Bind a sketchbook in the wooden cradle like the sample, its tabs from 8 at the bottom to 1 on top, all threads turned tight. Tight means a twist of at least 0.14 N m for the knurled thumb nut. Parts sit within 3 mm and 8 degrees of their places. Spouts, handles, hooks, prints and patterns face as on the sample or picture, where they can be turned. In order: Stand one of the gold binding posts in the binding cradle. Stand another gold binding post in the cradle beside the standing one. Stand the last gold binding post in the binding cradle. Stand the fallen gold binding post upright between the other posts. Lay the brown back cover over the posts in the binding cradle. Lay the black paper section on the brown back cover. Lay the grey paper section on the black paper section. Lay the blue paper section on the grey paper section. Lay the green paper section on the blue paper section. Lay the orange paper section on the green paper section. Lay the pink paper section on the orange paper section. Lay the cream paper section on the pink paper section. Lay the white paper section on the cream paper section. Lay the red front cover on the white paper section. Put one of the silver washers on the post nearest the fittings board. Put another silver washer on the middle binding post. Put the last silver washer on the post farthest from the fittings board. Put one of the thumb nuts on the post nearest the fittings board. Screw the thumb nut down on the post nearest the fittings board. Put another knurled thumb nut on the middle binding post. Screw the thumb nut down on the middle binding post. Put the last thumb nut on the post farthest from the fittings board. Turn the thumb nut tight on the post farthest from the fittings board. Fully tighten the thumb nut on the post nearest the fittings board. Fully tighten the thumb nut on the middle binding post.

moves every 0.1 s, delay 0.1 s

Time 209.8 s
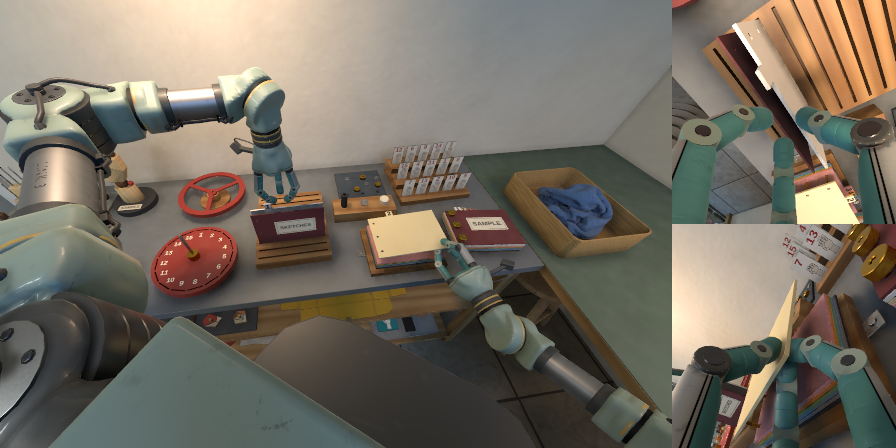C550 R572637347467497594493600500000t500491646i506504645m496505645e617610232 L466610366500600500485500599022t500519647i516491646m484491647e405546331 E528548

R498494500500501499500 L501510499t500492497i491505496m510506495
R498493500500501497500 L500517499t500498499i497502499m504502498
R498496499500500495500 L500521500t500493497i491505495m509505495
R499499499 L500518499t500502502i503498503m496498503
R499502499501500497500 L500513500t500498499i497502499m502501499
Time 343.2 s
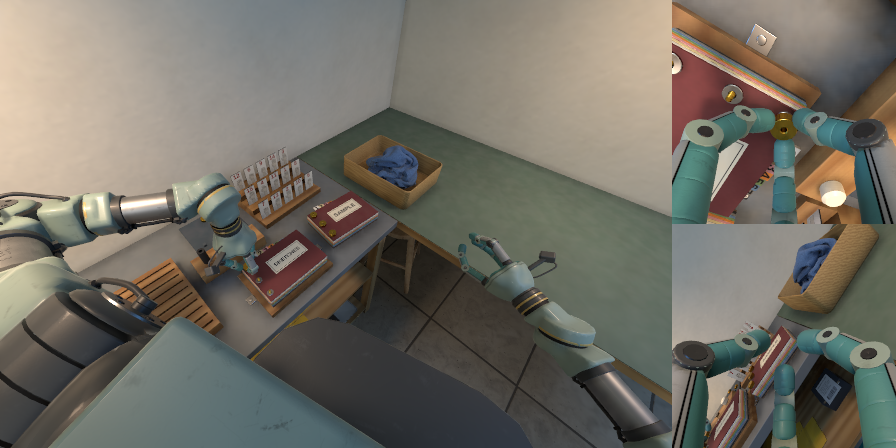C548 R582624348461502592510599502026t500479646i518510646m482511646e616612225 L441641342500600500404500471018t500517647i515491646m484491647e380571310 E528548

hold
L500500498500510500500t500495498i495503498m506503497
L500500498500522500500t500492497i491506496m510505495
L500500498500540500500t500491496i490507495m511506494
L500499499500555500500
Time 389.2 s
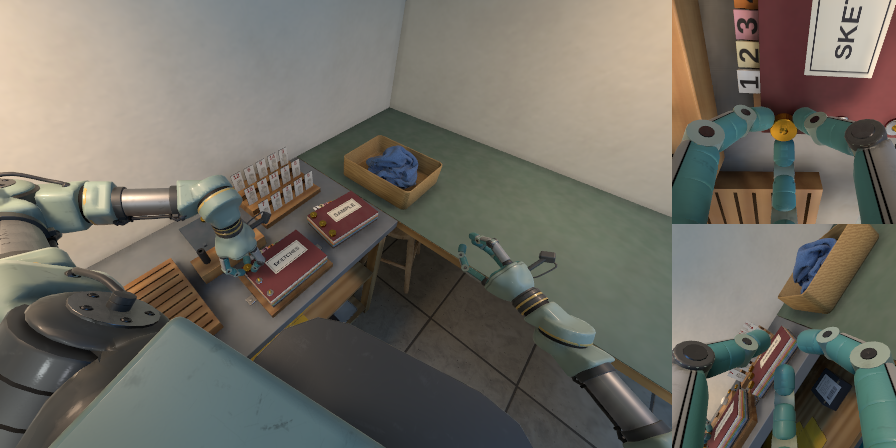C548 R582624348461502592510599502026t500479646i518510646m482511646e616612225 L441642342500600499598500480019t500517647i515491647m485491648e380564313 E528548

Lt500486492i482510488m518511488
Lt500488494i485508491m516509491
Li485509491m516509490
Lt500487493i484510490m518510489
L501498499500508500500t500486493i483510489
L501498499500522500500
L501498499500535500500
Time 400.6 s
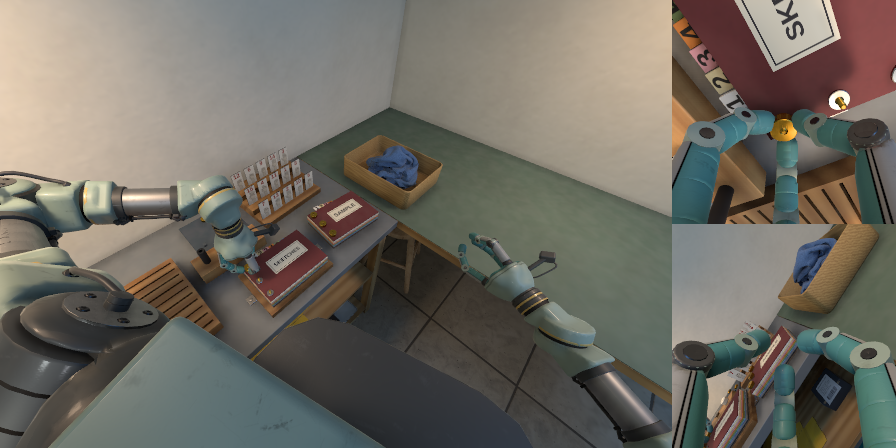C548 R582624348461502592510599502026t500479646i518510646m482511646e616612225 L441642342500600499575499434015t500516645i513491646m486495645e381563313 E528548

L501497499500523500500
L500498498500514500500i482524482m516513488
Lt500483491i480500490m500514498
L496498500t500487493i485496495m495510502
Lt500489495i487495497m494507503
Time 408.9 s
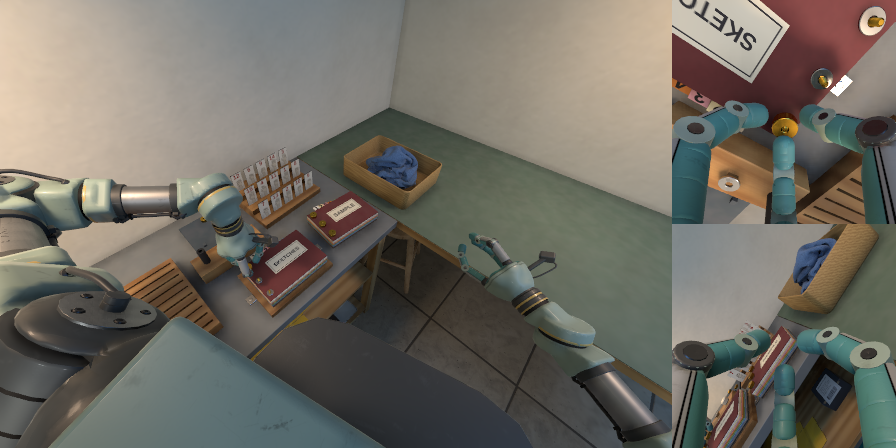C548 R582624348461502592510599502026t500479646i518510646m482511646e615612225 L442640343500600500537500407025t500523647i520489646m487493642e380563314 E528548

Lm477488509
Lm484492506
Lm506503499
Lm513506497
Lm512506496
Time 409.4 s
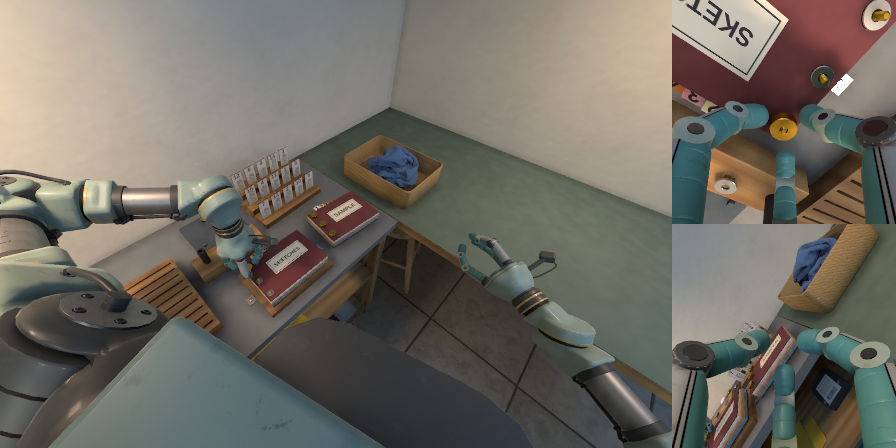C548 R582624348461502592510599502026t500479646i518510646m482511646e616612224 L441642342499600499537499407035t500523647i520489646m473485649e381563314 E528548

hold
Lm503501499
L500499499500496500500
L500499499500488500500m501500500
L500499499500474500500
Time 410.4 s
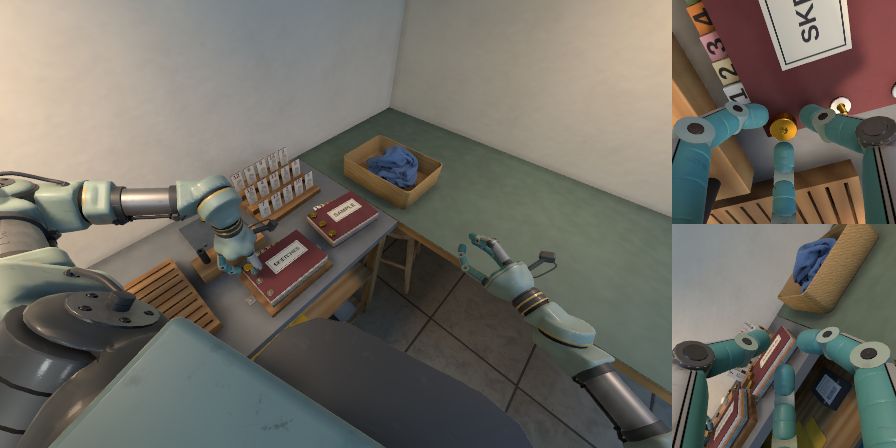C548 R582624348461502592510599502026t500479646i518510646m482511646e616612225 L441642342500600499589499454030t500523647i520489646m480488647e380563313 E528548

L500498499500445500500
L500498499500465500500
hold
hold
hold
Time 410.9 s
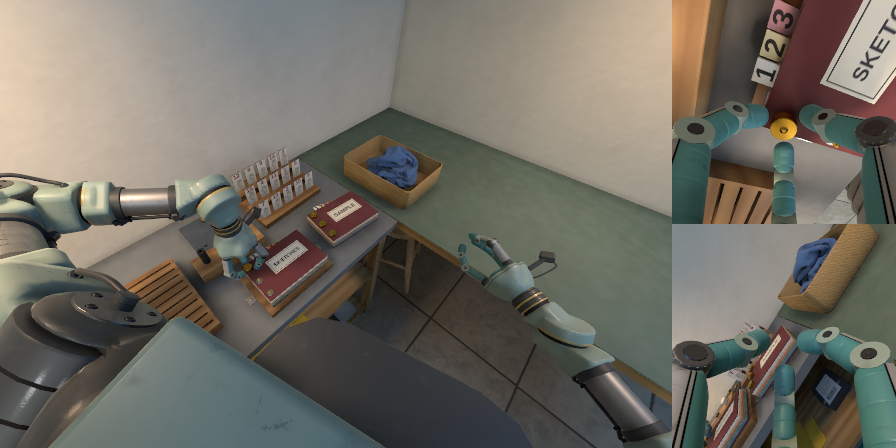C548 R582624348461502592510599502026t500479646i518510646m482511646e616612225 L441641342501600499599499512030t500523647i520489646m480488647e380564313 E528548

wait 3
L500499498
hold
hold
L500501499500506500500
L500502499500511500500
L500502499500510500500
L500500498500506500500
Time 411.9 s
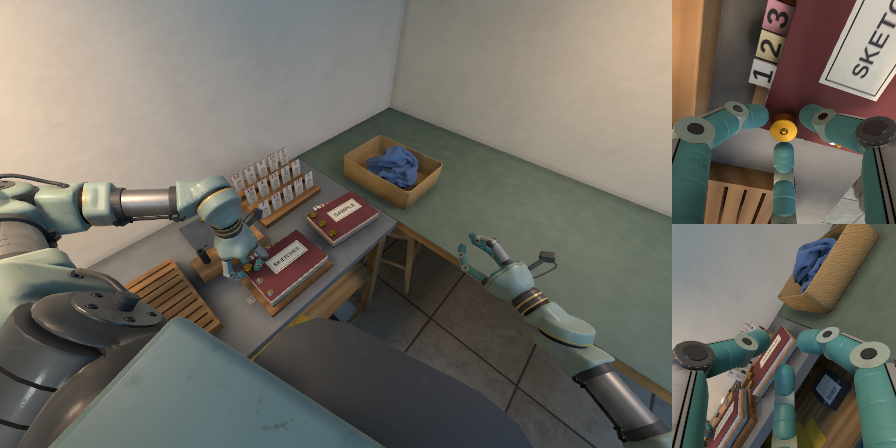C548 R582624348461502592510599502026t500479646i518510646m482511646e616612225 L441642342501600499600499503030t500523647i520489646m480488647e380564313 E528548

hold
hold
hold
Lt500495500m504503500
hold
L500500499m504503500
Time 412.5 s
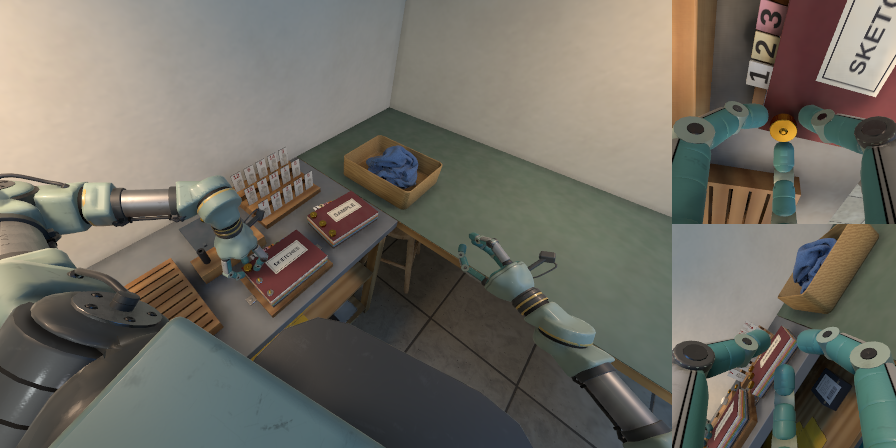C548 R582624348461502592510599502026t500479646i518510646m482511646e616612225 L441642342501600499600499501028t500521647i520489646m481489647e380564313 E528548

Lt500495500m505503500
Lt500495500m505502500
Lt500495497i492504497m507504496
Lt500495497i491505497m508504495
Lt500492496i489506496m510506494
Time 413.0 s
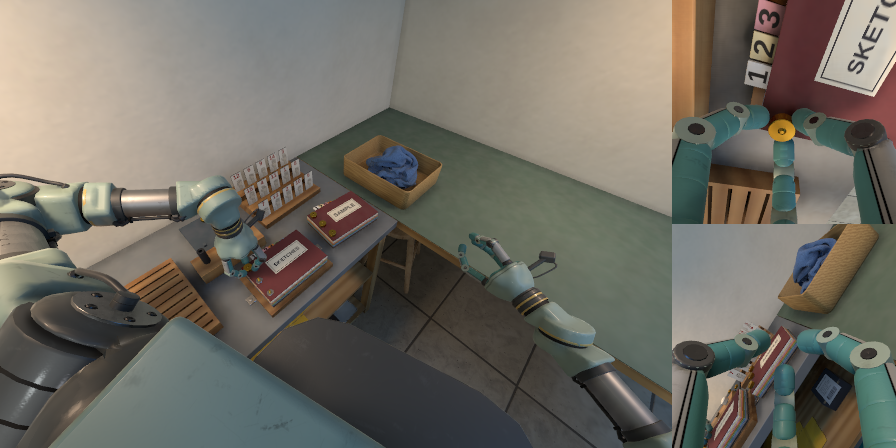C548 R582624348461502592510599502026t500479646i518510646m482511646e616612225 L441642342501600499600499501019t500516646i517490645m486492647e380564313 E528548

Lt500491497m511506495
Li491505496m512507494
L499499499501506501500t500490496i490505495m513508493
L499499499501517501500t500490495i489506494m514509492
L499500499500522500500t500489495i488507494m515509492
L499499499500516500500t500488494i488508494m516509491
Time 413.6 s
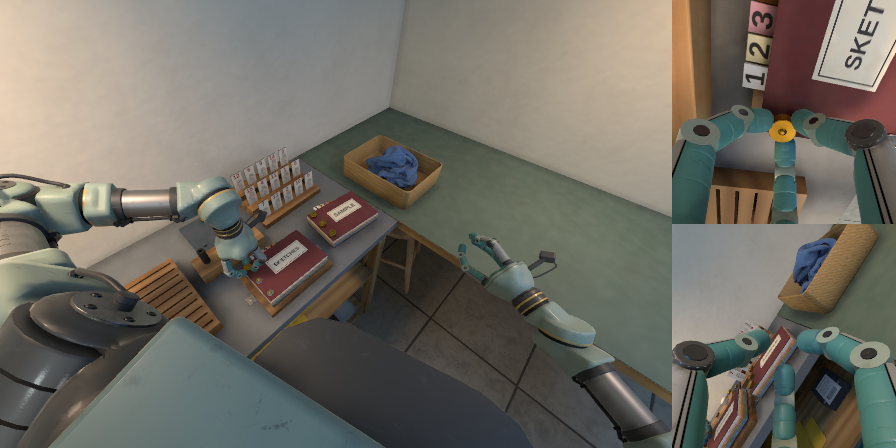C548 R582624348461502592510599502026t500479646i518510646m482511646e616612225 L441642342500600499600500491017t500515646i515491645m486493646e380564313 E528548

L499499499500508500500t500487494i488509493m518508490
Li488510493m520508489
Lt500486493i487511492m521508488
Lt500485492i486512491m522509487
L499499499500501500500t500484492m523509487
L499499499500506500500i485513490m524509486
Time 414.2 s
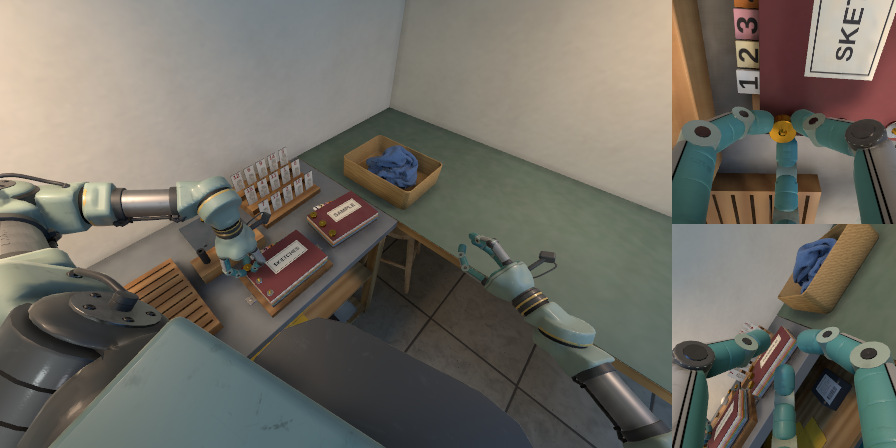C548 R586627346460502592510599502026t500479646i518510646m482511646e621614223 L446645339501600499598499481016t500515646i514490645m485494646e384567310 E528548

L499499499500511501500t499483491i484514489m525510485
L499499499500510501500t499482490i483515488m526510484
Lt499481490i482516487m527510483
Lt499480489i481517486
Lt499479489i480517485m529510482
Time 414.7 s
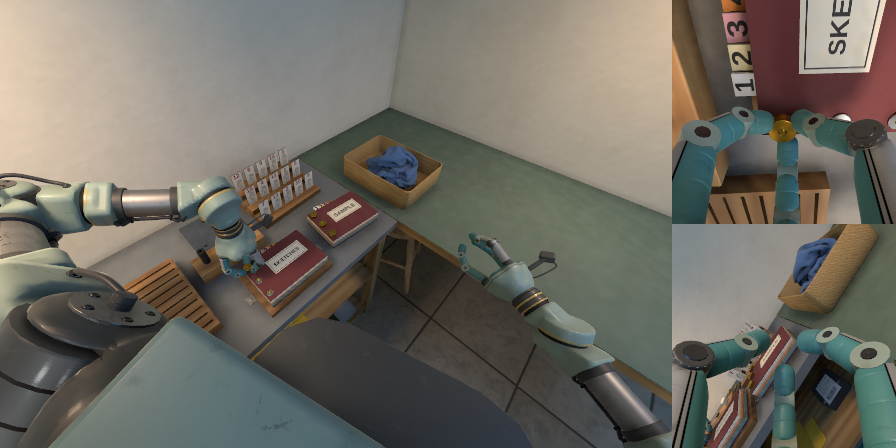C548 R586627346460502592510599502026t500479646i518510646m482511646e621614223 L446645339500600499596499472015t500515646i514490645m485495646e385567310 E528548

hold
Lt499479488i480518484m529509481
L500499500500504500500
L500499500500509500500
L500499500501511500500
L499499500501508500500t499480488i480520484
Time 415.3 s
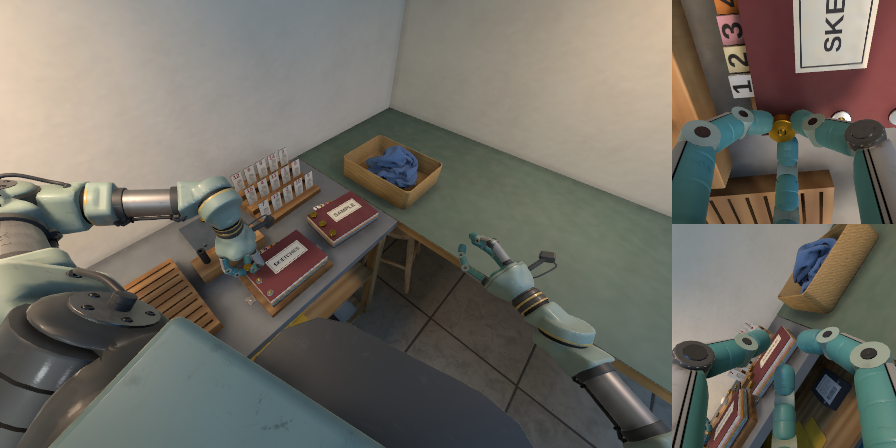C548 R582624348461502592510599502026t500479646i518510646m482511646e616612225 L441642342500600499593499464015t500514646i514489645m486496646e380564313 E528548

hold
Lt499480489i481521484m530507481
L500499500t499480489
Lt499480489i481522484
L500499500500502500500t499480489m530506482
L500499500500507500500t499480488m531506481
L500499500500511500500t499480488i482523483
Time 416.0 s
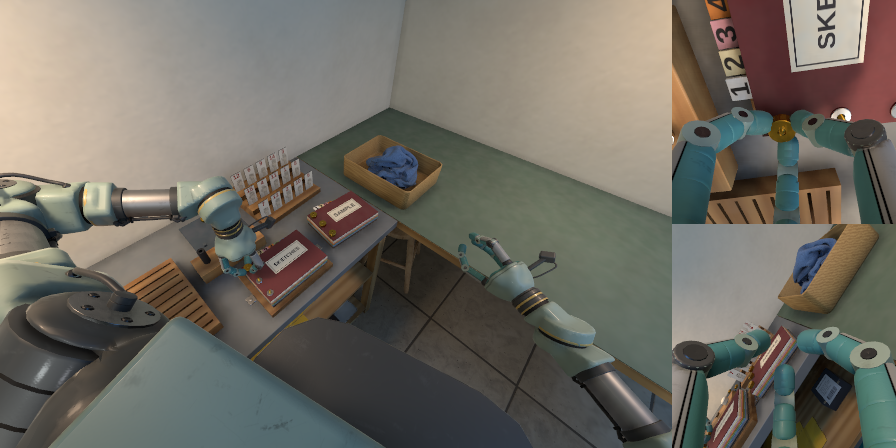C548 R582624348461502592510599502026t500479646i518510646m482511646e616612225 L441642342500600499592499460015t500514646i514489645m486496646e380564313 E528548

L500499500501510500500t498480489m531505481
Lt498480489i482524483
Lt498480489m531504481
Lt498480489i482525483
L500499500t498480489
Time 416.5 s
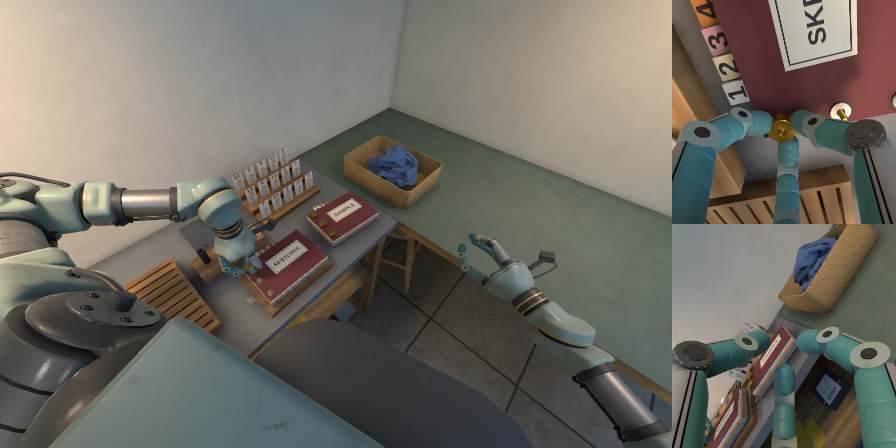C548 R582624348461502592510599502026t500479646i518510646m482511646e616612225 L441642342501600499588499452015t500514646i514489645m486496646e380564313 E528548

Lt498480489i483525483m532503482
L500499500500504501500t498480488i483526482m532503481
L500499500500510501500t498480488
L500499500500512500500t498480488
Lt498479488
L500499500501505500500t498480488i479519483
Lt498484491i486495497m528511481
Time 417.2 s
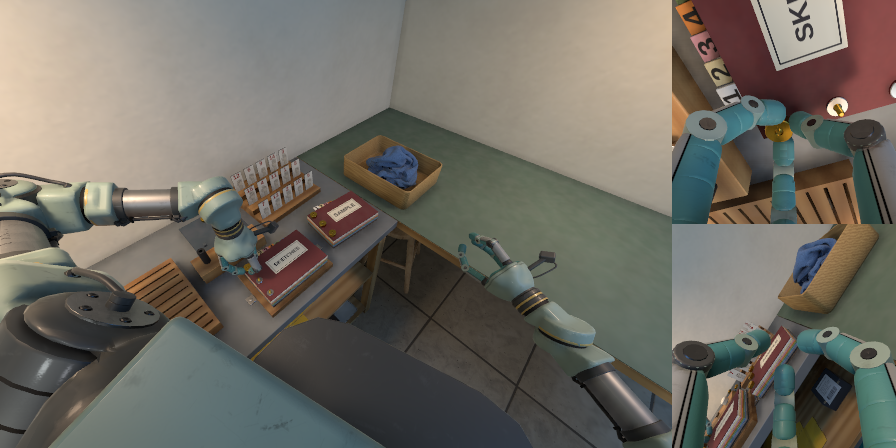C548 R582624348461502592510599502026t500479646i518510646m482511646e616612225 L441643341500600497583499444011t500510644i513510638m490491645e380564314 E528548

Lt500486492i482492495m522511485
Lt500488493i483492496m520510486
Lt500491495i489497496m515508490
Lt500497498i496499499m506503497
Lt500501500i501500500m500500499
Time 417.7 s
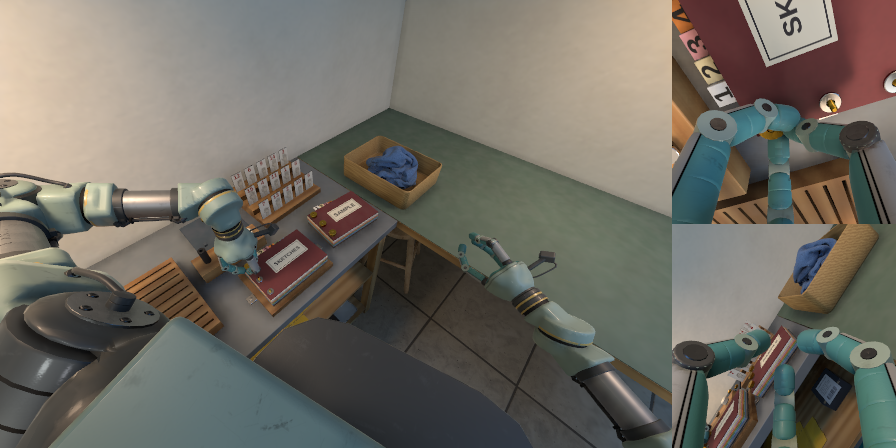C548 R582624349461502592510599502026t500479646i518510646m482511646e616612226 L441643341500600498582499442007t500507642i511511637m493491645e380564314 E528548

Lt500502500i502499500m499499500
Lt500502499i503498500m499498499
Lt500502499i503497500m500497499
Lt500506501i506491505m495496500
Lt500508501i507483508m493497500
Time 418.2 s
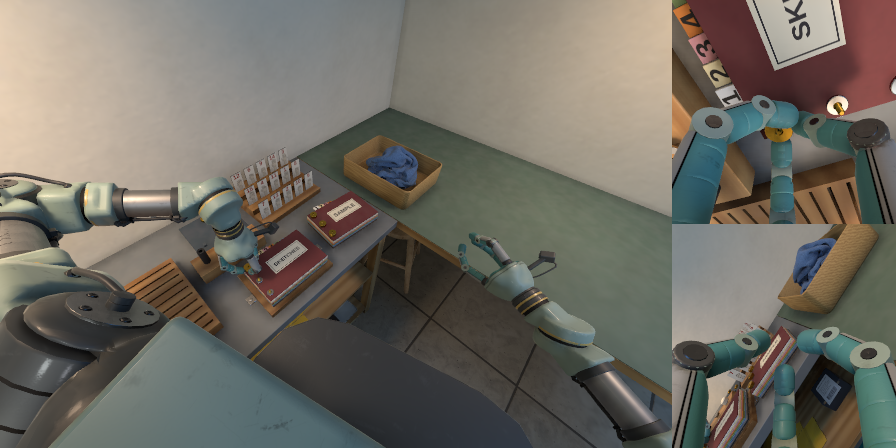C548 R582624348461502592510599502026t500479646i518510646m482511646e616612225 L441643342500600499582500442018t500515644i515510637m487489646e380564314 E528548

Lt500508502i506483508m492499500
Lt500508502i504486505m495501501
Li500492503m498501501
Li499496501
Lt500495499i492501498m507504497
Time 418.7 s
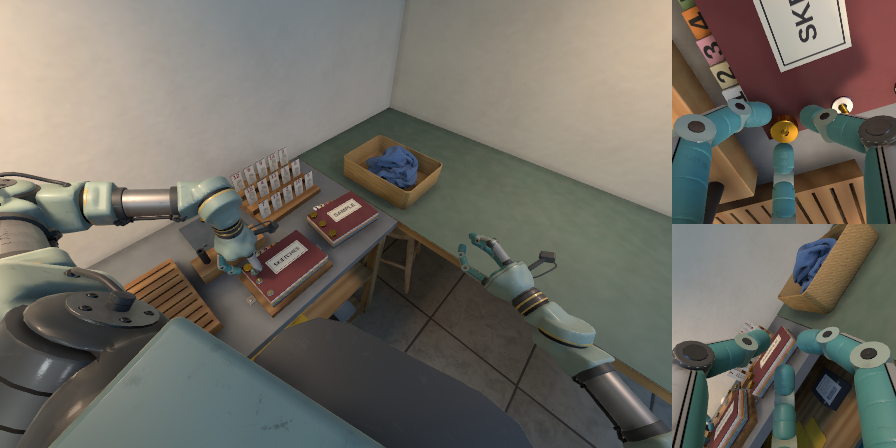C548 R586627346460502592510599502026t500479646i518510646m482511646e621614223 L446645339500600499582500443031t500524646i520491646m479488646e385566310 E528548

Lt500489496i486506494m513507494
Lt500486495i485508493m514509493
Lt500503501i505497502m496498502
Lt500506503i507495503m493496503
Lt500507503i508495503m493496503
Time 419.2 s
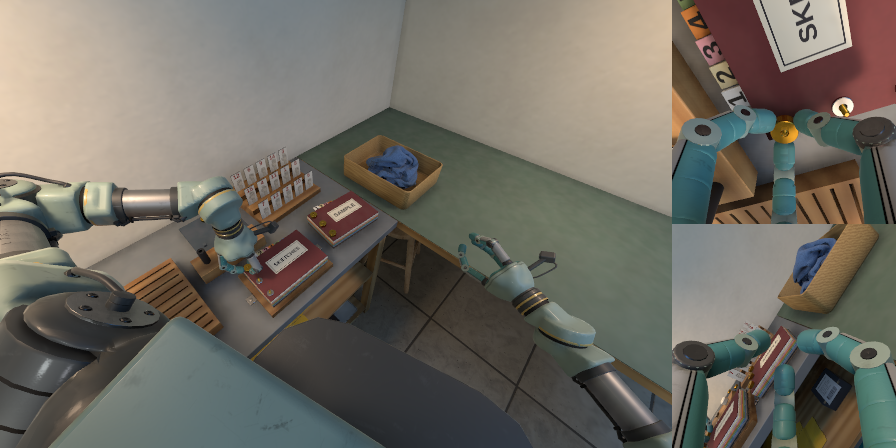C548 R586627346460502592510599502026t500479646i518510646m482511646e621614223 L446645339500600499582500443018t500518644i514492644m485492644e385567310 E528548

Li507496502
L500498499t500504502i505497502m500500501
L500496499i504497502m501500500
L500492499
L500487499
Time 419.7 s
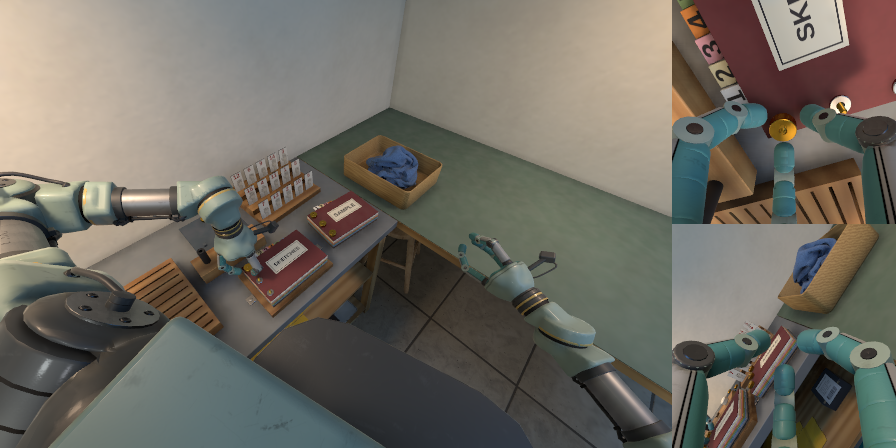C548 R582624348461502592510599502026t500479646i518510646m482511646e616612225 L441642342500600499582500442032t500524647i521488647m479488647e380564313 E528548

L500482499t500499499i498501499
L500479499t500498499i497502499
L501481499500488500500
L500488499500466500500
L500494499500446500500
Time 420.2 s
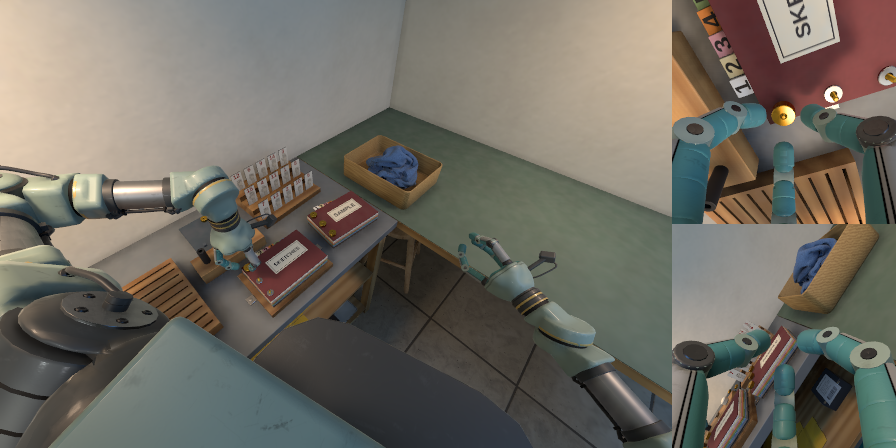C548 R582624348461502592510599502026t500479646i518510646m482511646e616612225 L441636342500600499583500445031t500523647i521488647m480488647e379561313 E528548

L500498499500435500500
L500499499500432500500
L500499499500430500500
L500498499500430500500
L500498498500430500500
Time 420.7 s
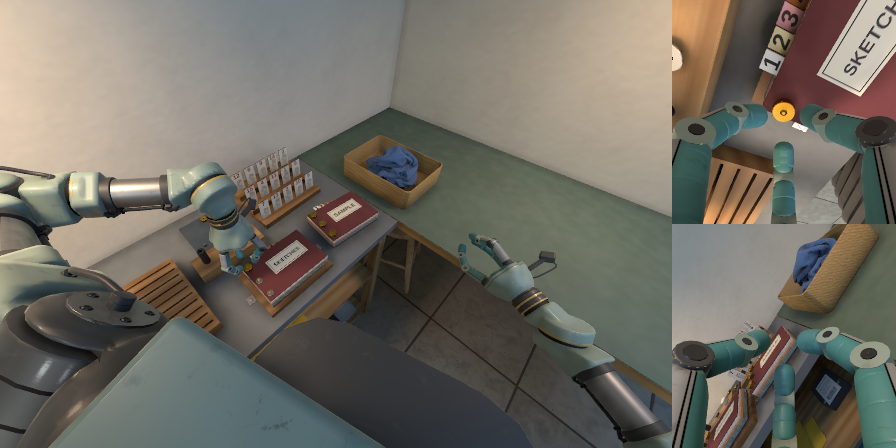C548 R582624348461502592510599502026t500479646i518510646m482511646e616612225 L441635342501600499596500529031t500523647i520488647m480488647e379561312 E528548

L499496500500442500500
L498491504500462500500
L494483512500479500500
L488475522500487500500
L482473533500487500500
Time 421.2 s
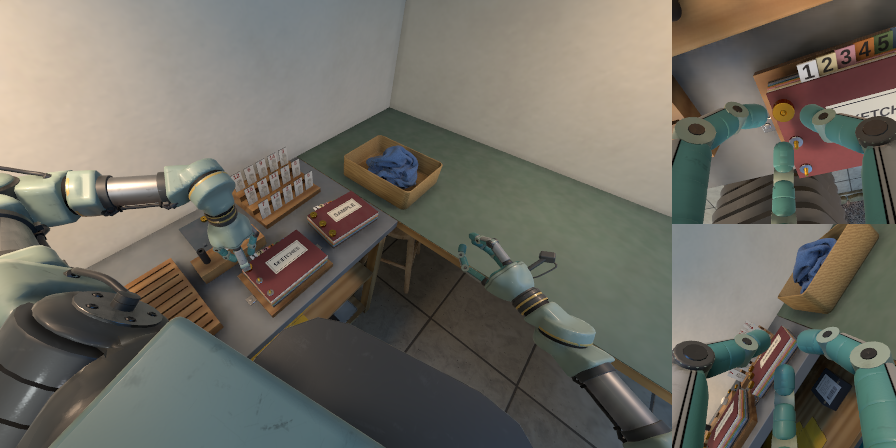C548 R582624348461502592510599502026t500479646i518510646m482511646e616612225 L441632344501600500551500586031t500523647i520488647m480488647e379560312 E528548

L478477542500484500500
L475483548500482500500
L474490552500481501500
L473495553500481501500
L473499554501481501500e516516517
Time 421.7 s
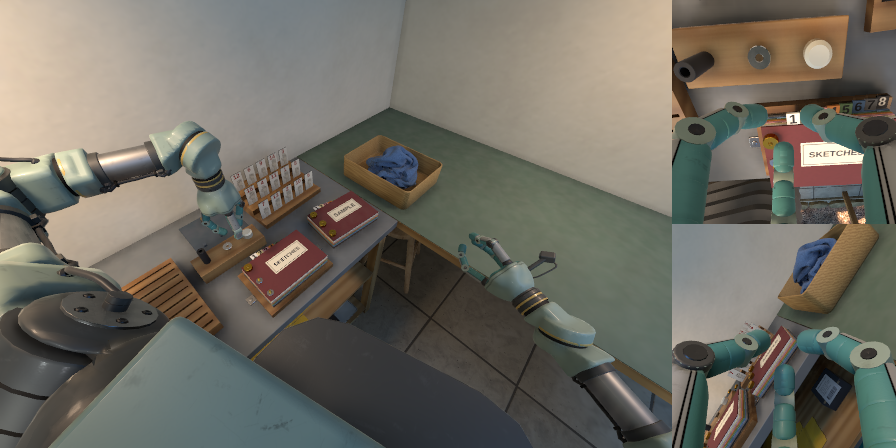C548 R582624348461502592510599502026t500479646i518510646m482511646e616612225 L430624364501600499527500596031t500523647i520488647m480488647e381561315 E528548

L473502553501481501500
L473504553501481501500
L475512549500482500500
L477524544500483500500
L481536536501486501500
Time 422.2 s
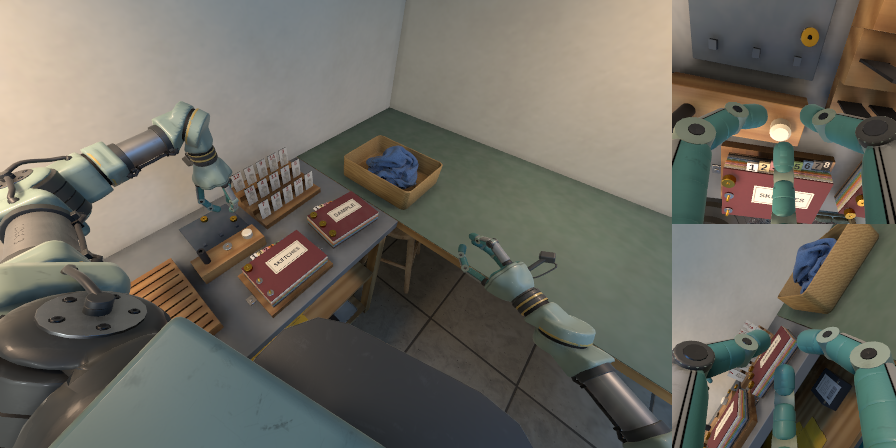C548 R582624348461502592510599502026t500479646i518510646m482511646e616612224 L419627387501600499500501600031t500523647i520488647m480488647e390568324 E528548

L485546528501489501500
L490545518501493501500
L494536510501496501500
L497523503
hold
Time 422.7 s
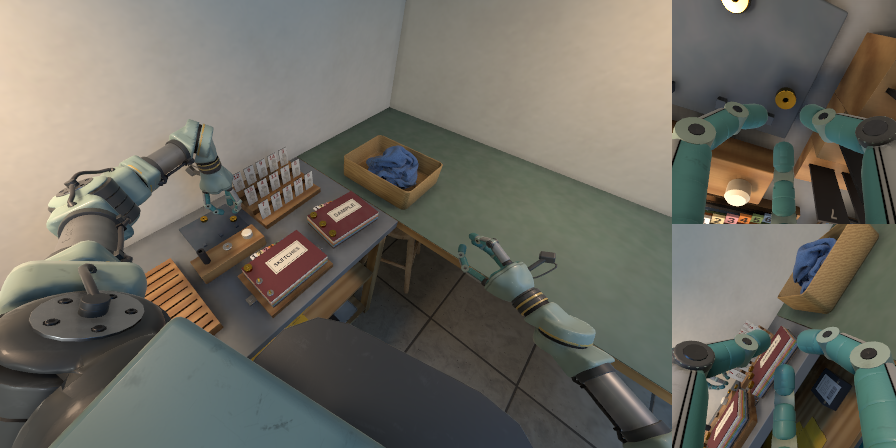C548 R586627346460502592510599502026t500479646i518510646m482511646e621614222 L418646393501600499487501599031t500523647i520488647m480488647e403579325 E528548

hold
hold
hold
L501504499
L501509499
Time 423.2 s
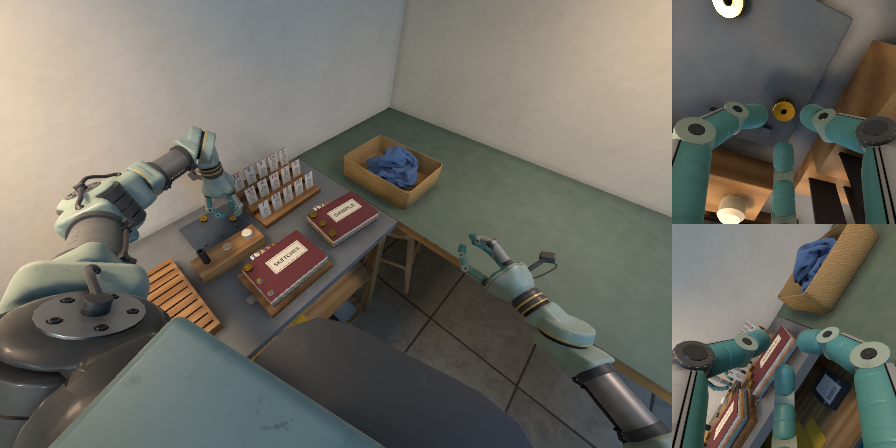C548 R586627346460502592510599502026t500479646i518510646m482511646e621614222 L417649394500600500486500599031t500523647i520488647m480488647e403580325 E528548

L501515499
L501516498
L501514498
L501510498
hold
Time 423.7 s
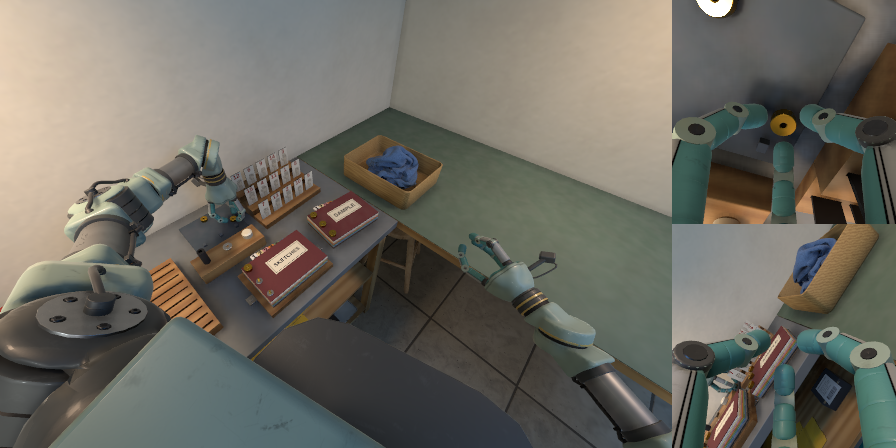C548 R586627346460502592510599502026t500479646i518510646m482511646e621614222 L417656394500600500486500599031t500523647i520488647m480488647e405584325 E528548

L501501499
hold
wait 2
Lt500494500i495503500m505503500
hold
Lt500494500
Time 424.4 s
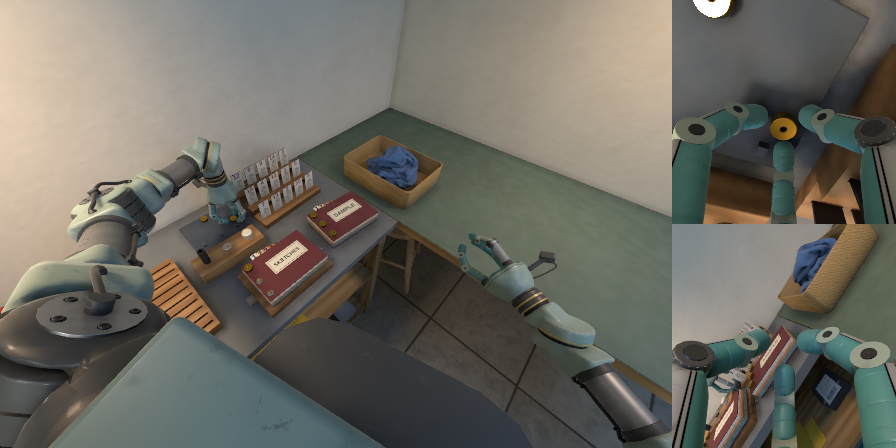C548 R586627346460502592510599502026t500479646i518510646m482511646e621614223 L417656394500600500486500599025t500519647i519488647m483490647e406584325 E528548

Lt500494500i494504499m505503500
L501500499501500500500t500499500i494504499m501501500
Li494504499
Lt500496498i497502498m503504498
Lt500494497i496503497m506504497
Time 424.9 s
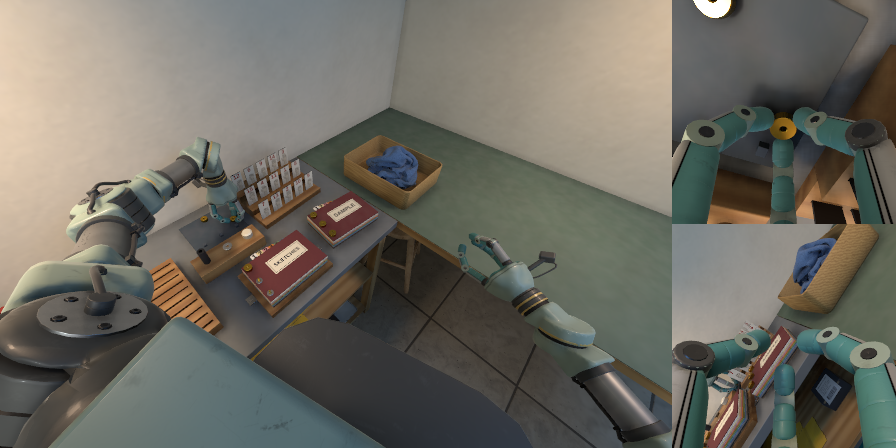C548 R586627346460502592510599502026t500479646i518510646m482511646e620615223 L417656394500600500486500599020t500517647i515491647m485490647e405584325 E528548

L501498499t500494498m506504497
L500494499i496502498
L500490499
L500486498
L500484498
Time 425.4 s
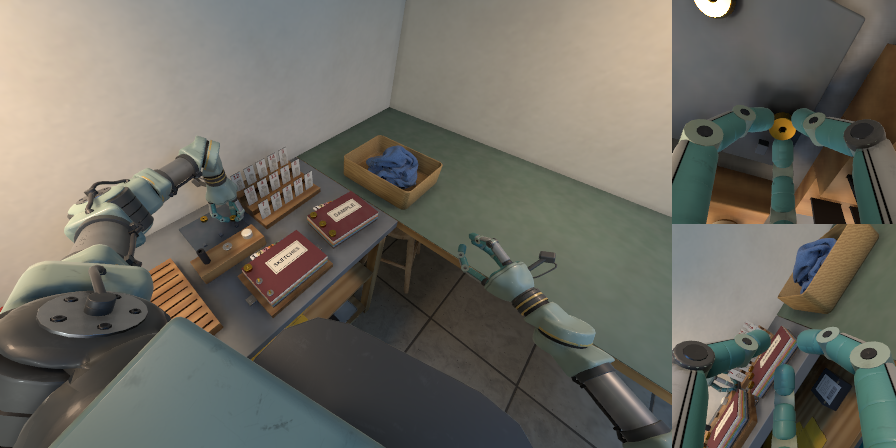C548 R586627346460502592510599502026t500479646i518510646m482511646e621614222 L417655394500600500486500599018t500516647i515491647m485490647e405583325 E528548

L500483498
L502476497500498500500
L504464494500496500500
L506454488500492500500
L509449482500487500500
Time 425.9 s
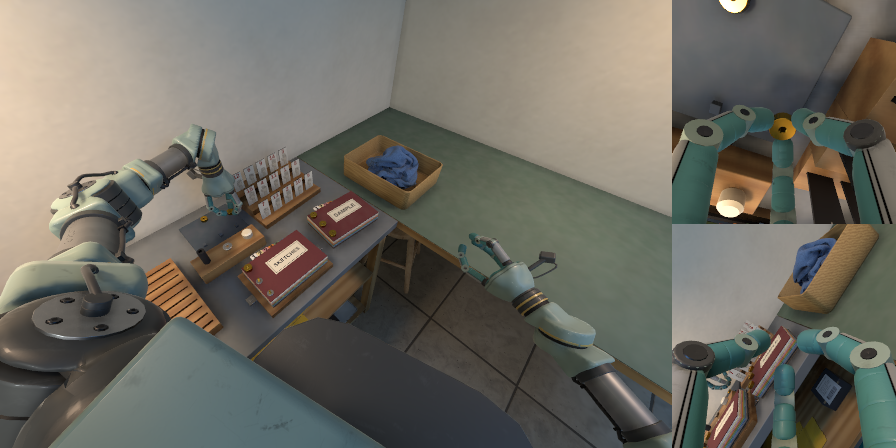C548 R586627346460502592510599502026t500479646i518510646m482511646e621614222 L418643393500600501482499598018t500516647i515491647m485490647e401577324 E528548

L512454476500483500500m504505498
L514463473499480500500
L515474472499479500500
L515482472499479500500e489498489
L516488472500479500500e490501489
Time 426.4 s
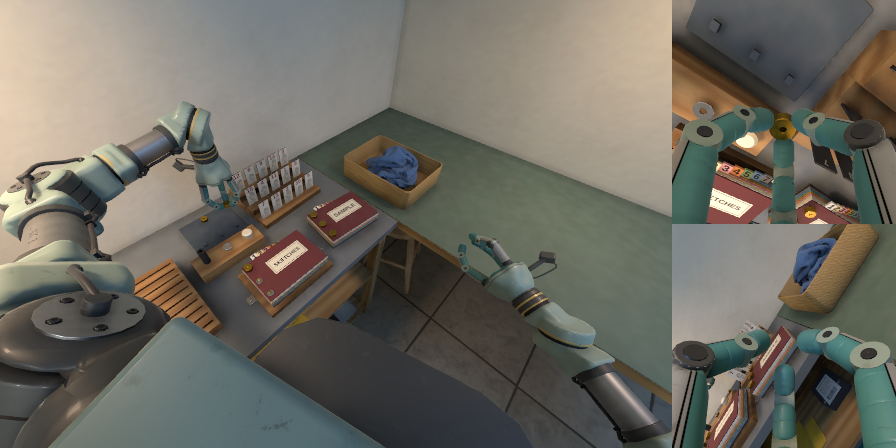C548 R582624348461502592510599502026t500479646i518510646m482511646e616612224 L419627387499600500459499591018t500516647i515491647m485491647e390568323 E528548

L515491472500478500500e491501490
L516492472500478500500e492498492
L515493472500478499500
L516495472500479499500
L515497472499479499500
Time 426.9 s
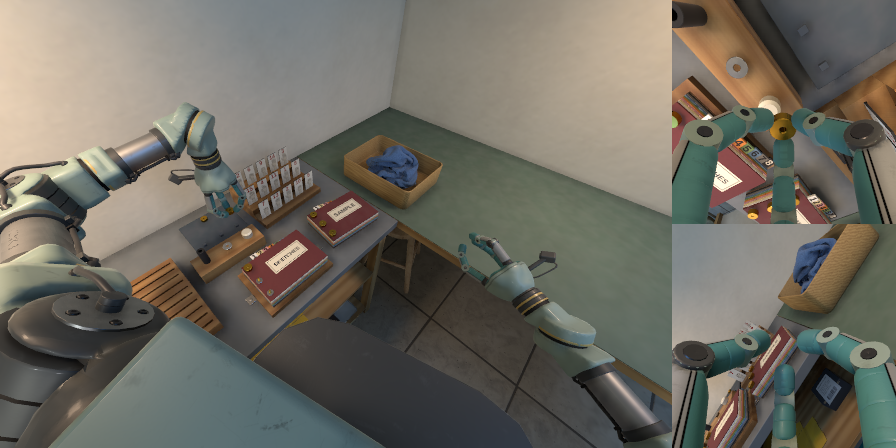C548 R586626346460502592510599502026t500479646i518510646m482511646e621614222 L430626372499600501432499573018t500516647i515491646m485491647e390569315 E528548

L515497472499479500500
L515498472499479500500
L516499472500479500500
L515500472500478500500
L515501472500478500500
